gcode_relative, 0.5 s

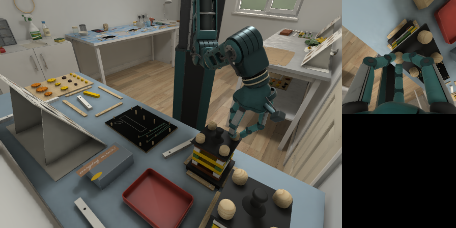R 466 188 160, 5 -12 -99, -9 -99 11, 18, tips 0 -17 153, 15 9 153, -15 9 153. Base. Camera 900 75 501, -80 -16 -58, -23 97 3

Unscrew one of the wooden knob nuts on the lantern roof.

G91 G1 X-0.4 Y1.4 Z10.6 A-0.2 B0.3 C1.2 S13.3
M100 (thumb) 0.0 -1.5 -0.6
M100 (index) -0.3 0.3 -0.8
M100 (middle) -2.8 2.3 -0.8
